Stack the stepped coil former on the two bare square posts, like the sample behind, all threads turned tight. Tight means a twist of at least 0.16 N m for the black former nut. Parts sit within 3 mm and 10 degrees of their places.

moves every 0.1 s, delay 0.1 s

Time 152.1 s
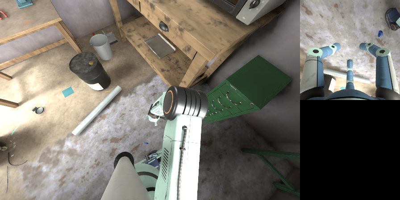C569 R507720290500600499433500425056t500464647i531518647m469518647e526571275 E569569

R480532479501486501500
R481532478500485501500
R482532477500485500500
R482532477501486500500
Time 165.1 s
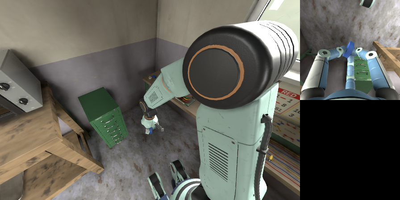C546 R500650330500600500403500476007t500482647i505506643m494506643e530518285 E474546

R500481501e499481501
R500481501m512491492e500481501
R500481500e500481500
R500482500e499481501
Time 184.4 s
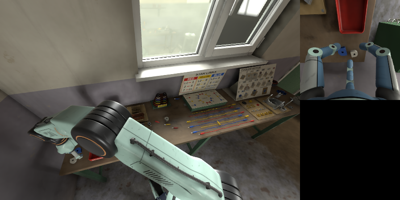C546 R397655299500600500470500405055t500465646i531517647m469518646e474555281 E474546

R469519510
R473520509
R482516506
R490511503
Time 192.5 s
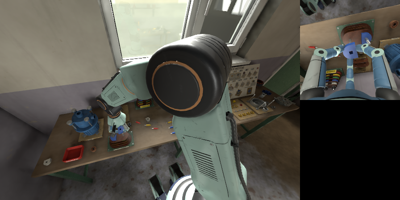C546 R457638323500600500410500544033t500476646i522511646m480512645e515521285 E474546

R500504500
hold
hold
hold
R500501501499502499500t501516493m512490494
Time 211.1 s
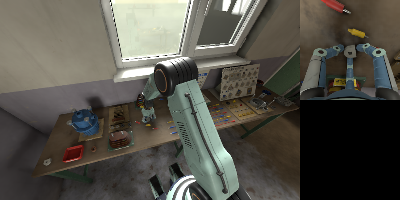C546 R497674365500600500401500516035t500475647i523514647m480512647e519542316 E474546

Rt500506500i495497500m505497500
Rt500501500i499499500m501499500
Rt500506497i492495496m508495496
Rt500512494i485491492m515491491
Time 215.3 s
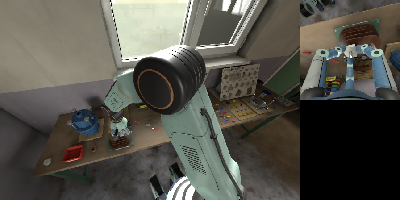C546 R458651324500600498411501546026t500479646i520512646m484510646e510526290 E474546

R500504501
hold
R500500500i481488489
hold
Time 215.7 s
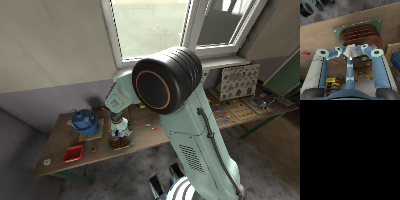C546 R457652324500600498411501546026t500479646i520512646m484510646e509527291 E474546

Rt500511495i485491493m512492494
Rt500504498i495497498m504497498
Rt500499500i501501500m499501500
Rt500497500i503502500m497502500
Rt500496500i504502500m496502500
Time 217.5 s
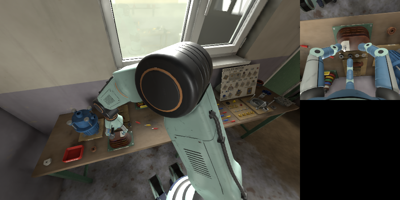C546 R451641321500600499405501530048t500468646i528516647m473516646e511524287 E474546

R452498479500463500500
R451503478500461501500
R451507478500461501500
R451509478500462501500
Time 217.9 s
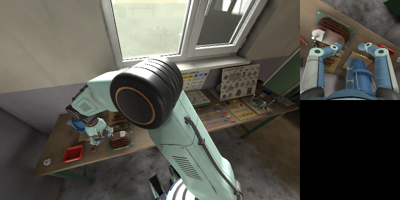C546 R431640312501600499404500473048t500468646i528516647m472516646e500529285 E474546

R451511478500462501500
R451512478501461501500
R451513478501461501500
R452514478500462501500
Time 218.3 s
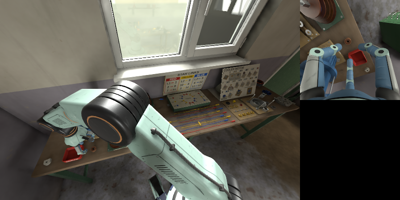C546 R409645302501600500435500424048t500468646i528516647m472516646e485541282 E474546

R451514479500462501500
R452514479500462501500
R454513479500463501500
R457512481500466501500
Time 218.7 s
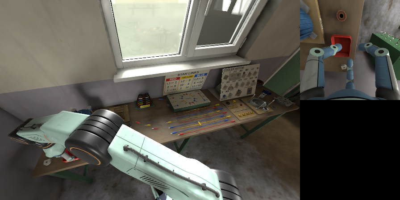C546 R388651292501600500488500401048t500468646i528516647m472516646e471559278 E474546

R468509487500475501500
R480506492500484501500
R490502496500492502500
hold
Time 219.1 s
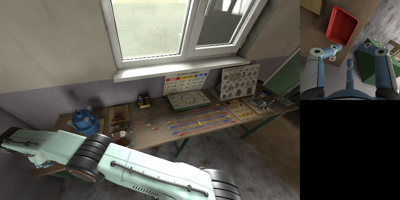C546 R376655287501600500521499402048t500468646i528516647m472516646e461580272 E474546

hold
hold
hold
hold
B501502500
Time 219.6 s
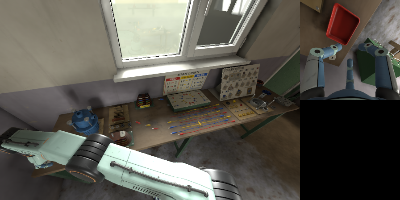C546 R376655287500600500522500402048t500468646i528516647m472516646e461581272 E474546

B504507500
B508515500
B511522500
B514527501
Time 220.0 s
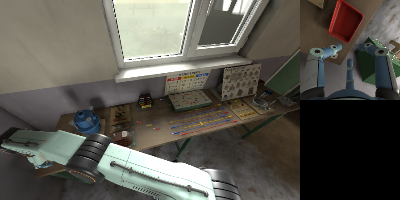C546 R375655287499600500522500402048t500468646i528516647m472516646e462580272 E474546

B515530501
B516532500
B516531500
B515528501
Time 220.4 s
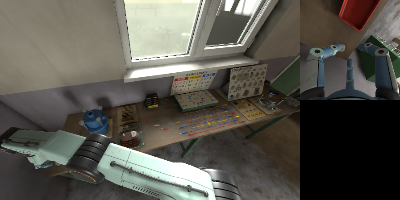C546 R376655287500600500522500402048t500468646i528516647m472516646e463580272 E474546

B512524501
B509518500
B506511500
hold
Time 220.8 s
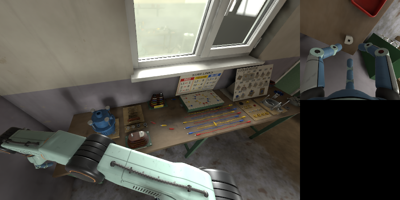C546 R376655287500600500522500402048t500468646i528516647m472516646e462580272 E474546

hold
hold
hold
hold
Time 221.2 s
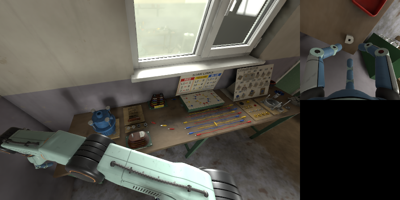C546 R375655287500600500522500402048t500468646i528516647m472516646e460581272 E474546

hold
R500506500
R500513501
R500519501
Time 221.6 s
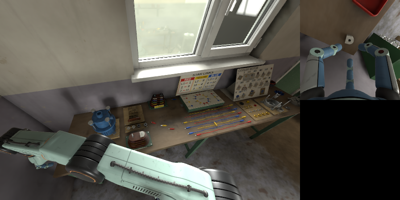C546 R375657287500600500522500402048t500468646i528516647m472516646e461581272 E474546

R500522501
R499518500
R499512500
R500507500
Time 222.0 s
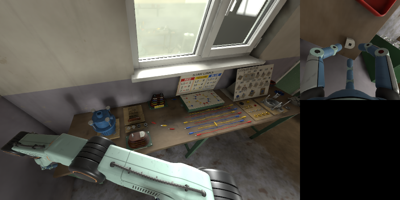C546 R375665287500600499522500402048t500468646i528516647m472516646e460585272 E474546

hold
hold
R500500500
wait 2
R500506500500501500500
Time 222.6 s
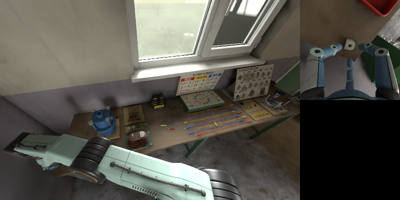C546 R375666287500600500522500402048t500468646i528516647m472516646e460586272 E474546

R501512501
R502516502500502500500
R502517502t500505500i496497500m504498500
R501513501
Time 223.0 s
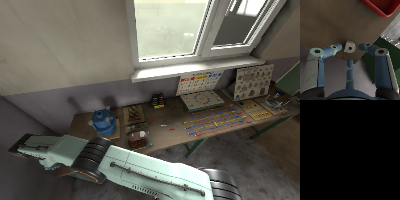C546 R376670288500600500520500402048t500468646i528516647m472516646e460588273 E474546

R500508500i496497500
Rt500504500i496498500m504498500
R500501500t500504500i496498500m504498500
Rt500504500i496498500
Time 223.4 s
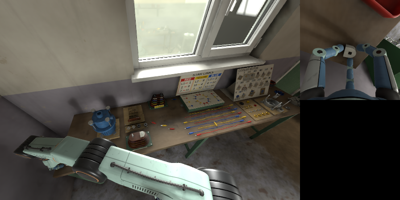C546 R376674288500600500520500402038t500473646i524513647m476514646e459590273 E474546

Rt500504500i496498500m504498500
Rt500504500i496498500m504498500
Rt500504500i495498500m504498500
Rt500503499i495497498m504498498
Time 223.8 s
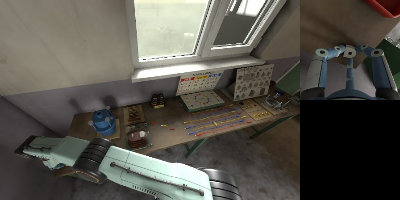C546 R376674288500600500520500402030t500478647i520511647m480512647e459590273 E474546

Rt500508496i488493494m511494494
R500500500t500514493i482489489m517490490
R500497500t500515493i481489489m518490490
R501493501500502500500i482489490
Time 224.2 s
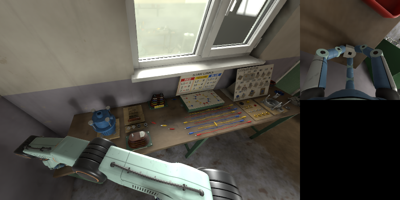C546 R376674288500600500520500402026t500479646i518511646m481510646e459590273 E474546

R505488502500507500500
R509483504500513500500m517491491
R514481507500522500500
R520482509500530500500
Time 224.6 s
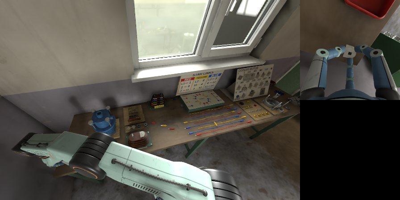C546 R379668289500600500505500400026t500479646i518511646m481510645e461582274 E474546

R523483510500534499500
R524482510499535499500
R523483510499535500500
R523483511500536500500
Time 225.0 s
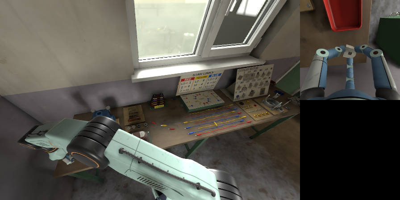C546 R389661294500600500455500411026t500479646i518511646m481510645e467566278 E474546

R524483511500536499500
R524483510499536499500
R523485510499536500500
R522488511500536500500
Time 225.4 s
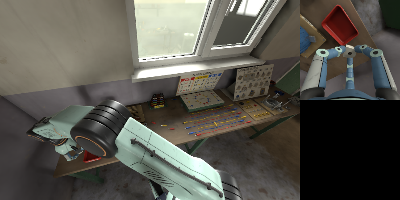C546 R399653298500600500415499447026t500479646i518511646m481510645e475553280 E474546

R522495510500534499500
R519501508500530499500
R514504506500522500500
R509505504500514500500
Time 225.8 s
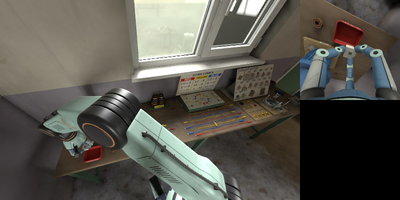C546 R408652302500600500400500493026t500479646i518511646m481510645e481546282 E474546

R504503502
hold
R500500500500500500500
hold
Ri483488490 B500499500
B498496500
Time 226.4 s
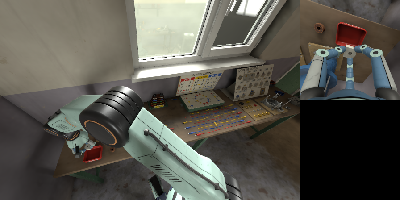C546 R410653303500600500400500501026t500479646i518511646m481510645e482545283 E474546

B495489500
B491482499
B488475499
B486471499
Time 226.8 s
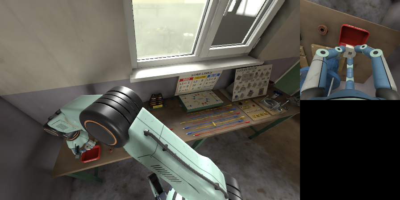C546 R410653303500600500400500501026t500479646i518510646m482510645e483545283 E474546

B485469500
B485468500
B486470499
Rm517492492 B487474499
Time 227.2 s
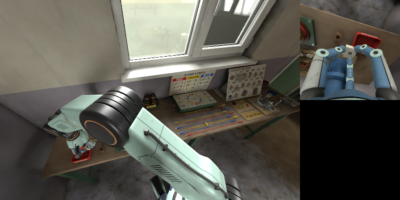C546 R410653303500600500400500501026t500479646i518510646m482510645e482545283 E474546

B490480499
R499501500 B494487500
hold
hold
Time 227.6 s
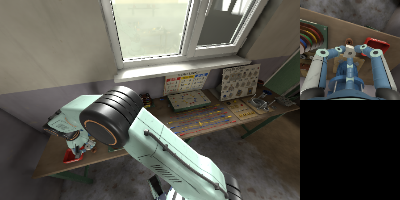C546 R409653303500600500400500501026t500479646i518510646m482511645e482545283 E474546

hold
hold
hold
hold
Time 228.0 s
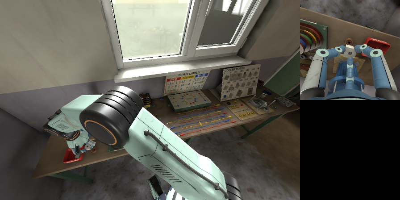C546 R410653303500600500400500501026t500479646i518510646m482511645e482545283 E474546

hold
R505497502
R511492505
R521486509
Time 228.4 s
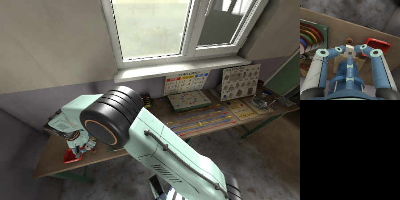C546 R411652304500600500400500501026t500479646i518510646m482511645e483544283 E474546

R529481512
R535478515
R538477517
R539479516
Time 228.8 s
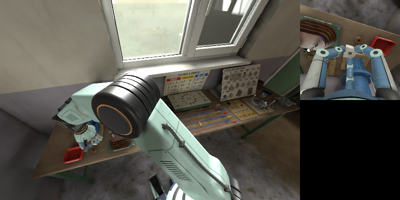C546 R422645309499600500400499501026t500479646i518510646m482511645e493535284 E474546

R538483516
R533492514
R527499512
R517504508
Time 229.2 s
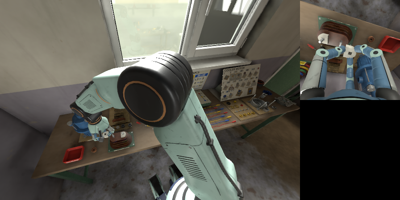C546 R438638316499600500400499501026t500479646i518510646m482511645e505526285 E474546

R509506504
R504505502500500499500
R501503501
hold
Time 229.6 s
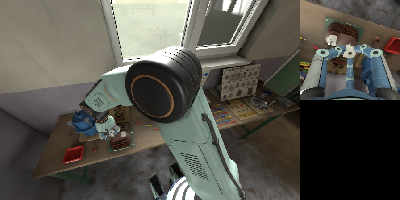C546 R444639318500600500400500501026t500479646i518510646m482511645e507525286 E474546

hold
hold
R500501500
R500503501500499499500
R500506502499498498500
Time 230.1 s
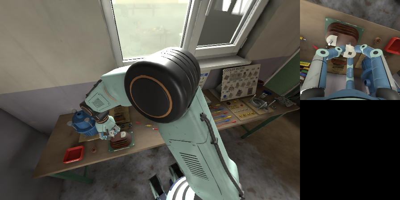C546 R444640318500600500400500501026t500479646i518510646m482511645e507526286 E474546

R499507502499498499500
R500507501m516491493
R500506500
R500507500
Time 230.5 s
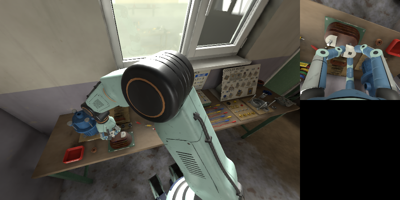C546 R444643319502600499400502499026t500479646i518510646m482511646e505527287 E474546

R500508500
R500510500
R500512500
R500513500
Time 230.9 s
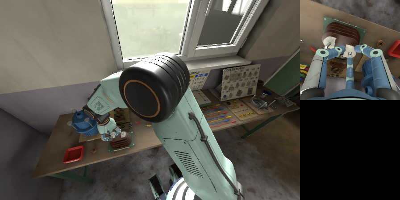C546 R444647319502600499400502499026t500479646i518510646m482510646e503529288 E474546

R499513500
R500510500
R500507501
R500504501
